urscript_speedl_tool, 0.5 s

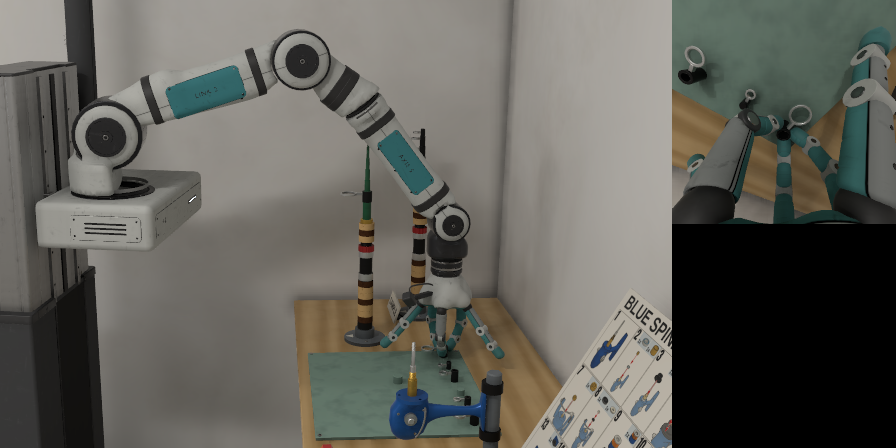R 213 658 1628, 0 100 0, 24 0 97, 14, tips 0 -14 146, 108 -35 134, 9 12 145, -9 13 145, -110 -36 132. Camera 681, 0 25 97, 100 -1 0

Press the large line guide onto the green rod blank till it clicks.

speedl(in_tool([0.000, -0.001, -0.089, 0.00, 0.00, 0.00]), a=5)
rq_move(255)
set_thumb([0.000, 0.000, 0.000])
set_index([-0.019, 0.007, 0.015])
set_middle([0.000, 0.000, 0.000])
set_ring([0.001, 0.000, 0.002])
set_little([0.009, 0.004, 0.009])
